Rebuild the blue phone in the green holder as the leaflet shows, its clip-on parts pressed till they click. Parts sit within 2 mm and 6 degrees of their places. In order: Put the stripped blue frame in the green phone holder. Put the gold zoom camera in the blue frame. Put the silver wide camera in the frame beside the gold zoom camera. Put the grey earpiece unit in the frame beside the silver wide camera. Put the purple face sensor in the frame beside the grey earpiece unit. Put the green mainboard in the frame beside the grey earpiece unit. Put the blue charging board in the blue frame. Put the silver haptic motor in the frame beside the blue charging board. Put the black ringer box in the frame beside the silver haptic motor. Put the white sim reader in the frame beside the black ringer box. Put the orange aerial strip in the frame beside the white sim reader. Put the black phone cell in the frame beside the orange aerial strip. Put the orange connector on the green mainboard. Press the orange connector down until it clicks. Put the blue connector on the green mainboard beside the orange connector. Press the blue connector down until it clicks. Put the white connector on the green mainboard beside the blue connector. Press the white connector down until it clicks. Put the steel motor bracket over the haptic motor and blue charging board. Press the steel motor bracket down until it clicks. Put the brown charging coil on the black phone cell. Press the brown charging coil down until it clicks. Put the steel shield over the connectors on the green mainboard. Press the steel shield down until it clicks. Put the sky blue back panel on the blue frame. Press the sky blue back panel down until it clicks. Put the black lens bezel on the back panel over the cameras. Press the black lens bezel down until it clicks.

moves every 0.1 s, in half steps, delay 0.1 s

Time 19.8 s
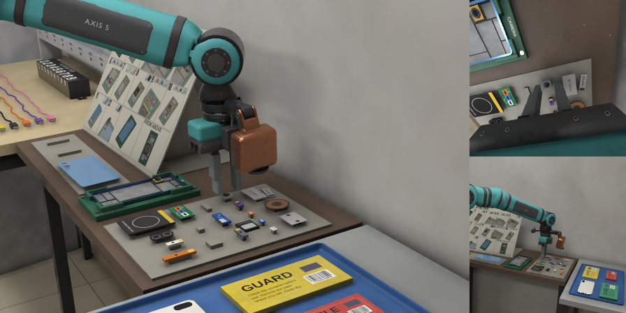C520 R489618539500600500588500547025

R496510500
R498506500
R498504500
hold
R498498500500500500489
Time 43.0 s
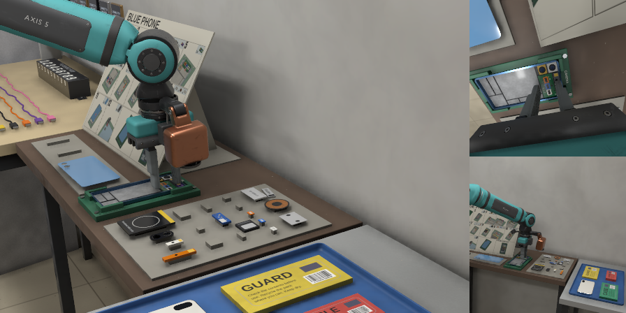C520 R461619553500600500588500547030

R513468477500500500496
R533466450
R551470421
R566478398
R573488388
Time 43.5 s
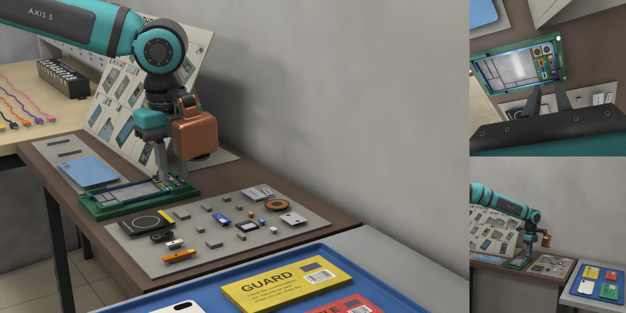C520 R467614544500600500588500547026

R575494384
R573502384
R571510390
R564518402
R548524427
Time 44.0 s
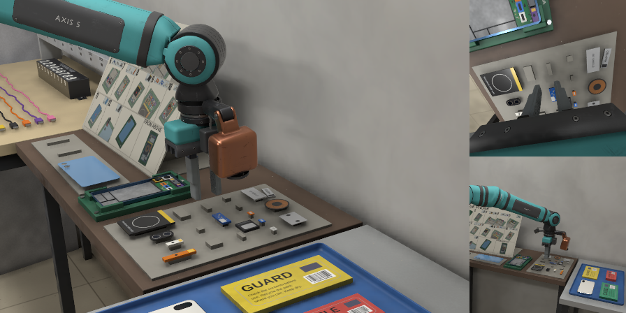C520 R482614522500600500588500547026

R531526450
R514520475
R505510488
hold
hold
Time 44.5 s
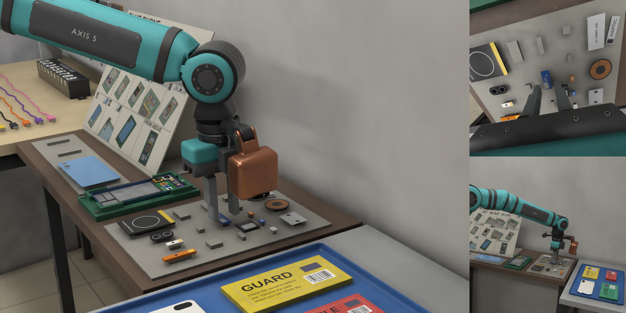C520 R487619513500600500588500547026

hold
R498502500500502500500
R498506500
R498508500
R498508500500502500500
hold
R498504500
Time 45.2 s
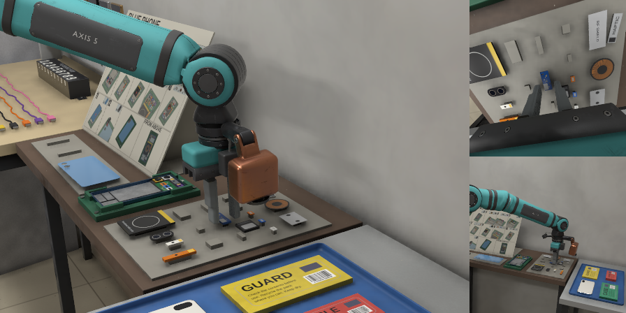C520 R488620513500600500589500546026

hold
R498500500500500500486
hold
hold
hold
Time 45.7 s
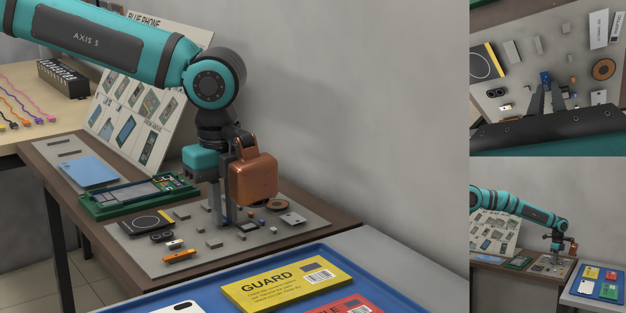C520 R488621513500600500589500546015

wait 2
R498488500
R494480502
R481472509
R461470518
R432470534
R407474547
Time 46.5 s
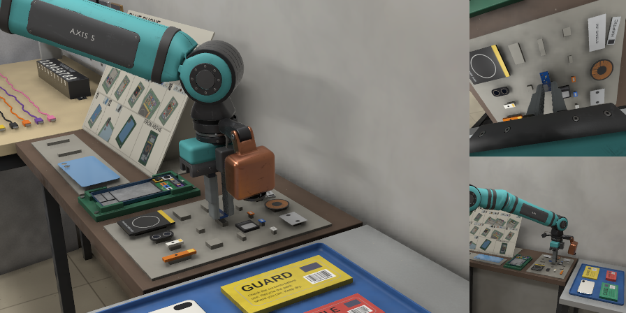C520 R486618514500600500589500546015

R388478558
R380484561500498500500
R378488563
R378492563
R376496563
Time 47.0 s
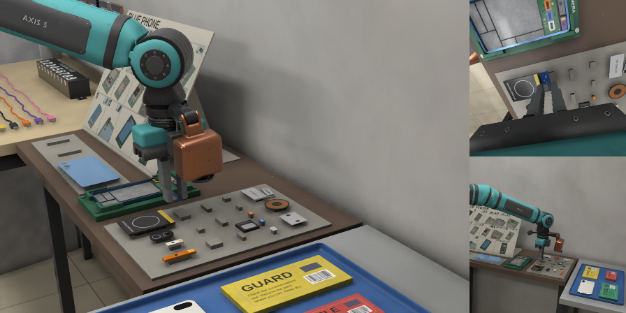C520 R465614525500600500588500547015

R378498563
R382502559
R391506556
R411514545
R434518532
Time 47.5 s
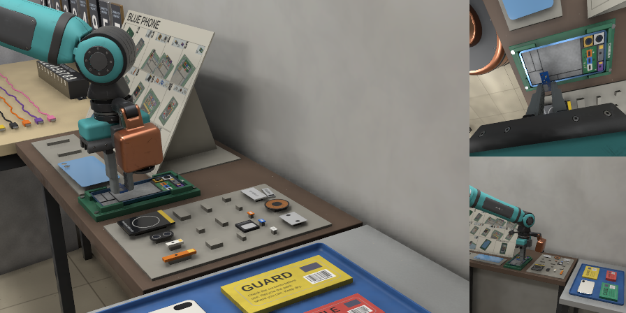C520 R442615537500600500588500547015

R461518520
R479514509500498500500
R492510504
hold
hold
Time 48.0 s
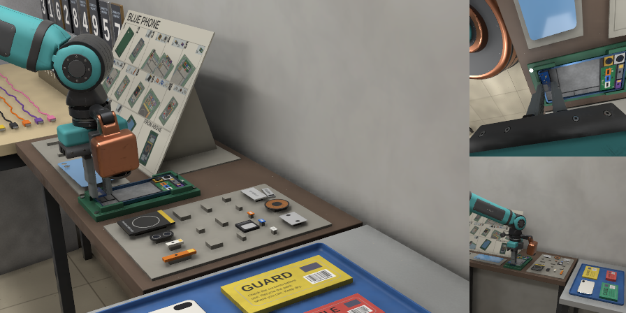C520 R433618542500600500588500547015

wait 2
R498498500
R498500500
R498502500
R496502500500500500504
hold
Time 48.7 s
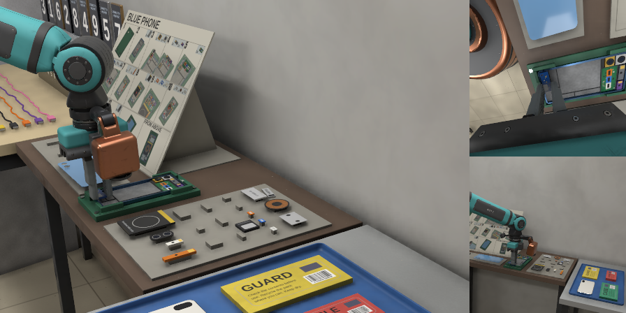C520 R433619542500600500588500548015

hold
R498498500
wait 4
R498492500
R500484500
R510476499
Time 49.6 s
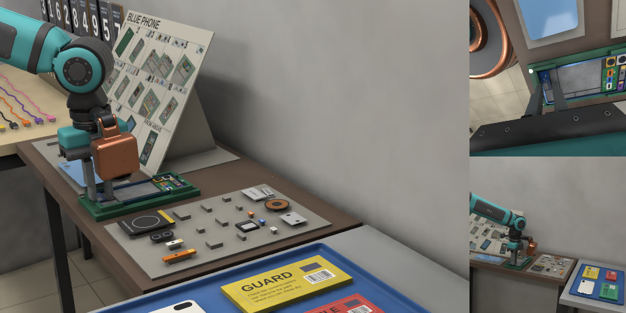C520 R433619542500600500588500548019

R528472498500494500511
R556472495500466500500
R580476495500436500500
R595480494500408500500
R595484494502392500500
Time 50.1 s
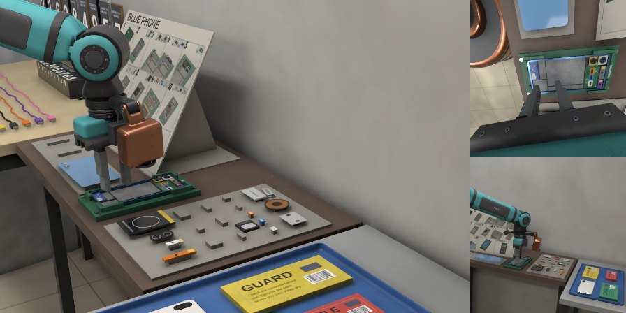C520 R443614541500600499577501564030

R591488493502384498500
R586490495502382498500
R584494495500382498500
R582496495500382500500
R580496495500382500500
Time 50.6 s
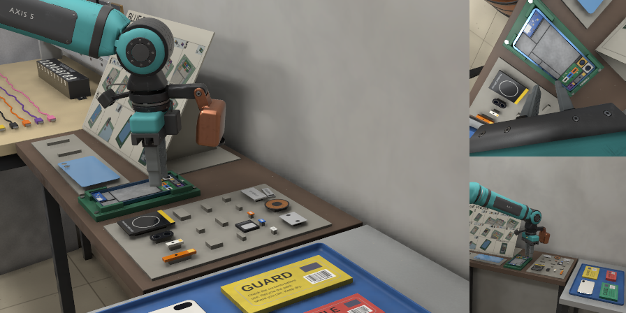C520 R461612540500600500508500600030

R580496495500382500500
R580498495500382498500
R580498495500380498500
R580500495500380498500
R580500495500380500500
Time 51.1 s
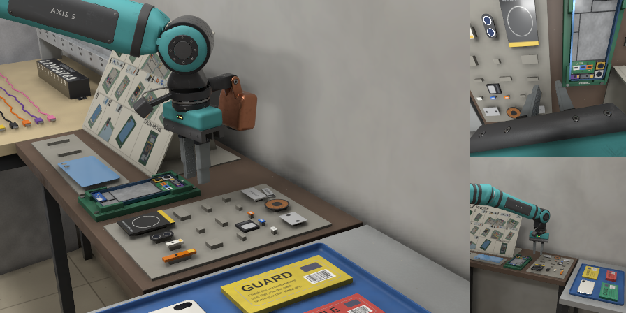C520 R478613539500600500432500573030

R582502495500382500500
R584502495500382500500
R586506495500382500500
R590506495500384500500
R592510495500396500500
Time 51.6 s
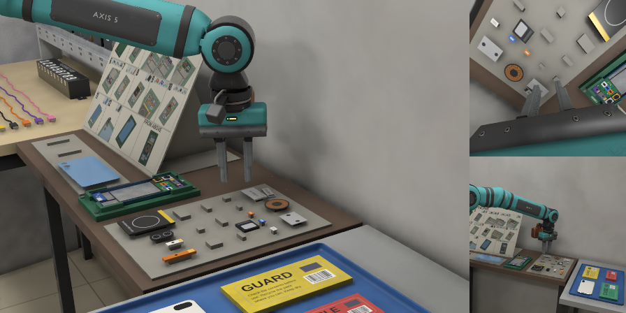C520 R495613538500600500400500500030

R588514495500412500500
R572520496500442500500
R552522497
R530514498
R512506499
